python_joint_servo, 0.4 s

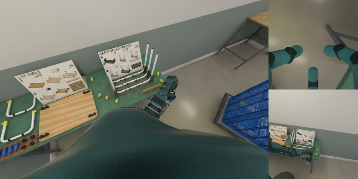R joints 47 37 50 -31 -114 -52, 349 -359 45, 0 0 -100, 100 0 0, 42, tips 0 -29 153, 25 15 152, -25 15 152. Torso joints 640. Base. Camera 95 -13 817, 48 -10 -87, -20 -98 0
arm.servo_j([0.813, 0.651, 0.868, -0.535, -1.985, -0.915])
arm.gripper.move(0.042)
arm.move_thumb(0.000, -0.029, 0.153)
arm.move_index(0.025, 0.015, 0.152)
arm.move_middle(-0.025, 0.015, 0.152)
torso.move(0.640)
base.move(0.000, 0.000, 0.000)

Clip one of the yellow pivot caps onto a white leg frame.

arm.servo_j([0.812, 0.643, 0.919, -0.545, -2.021, -0.938])
arm.move_index(0.025, 0.014, 0.153)
arm.move_middle(-0.025, 0.014, 0.153)
torso.move(0.603)
